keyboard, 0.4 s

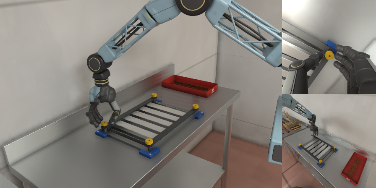R -194 596 1091, -3 100 1, -98 -3 18, 36, tips 0 -31 176, 30 28 178, 0 28 178, -30 27 178. Camera 665, -2 40 92, 100 5 0

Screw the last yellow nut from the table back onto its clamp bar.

> a1 w2 q41
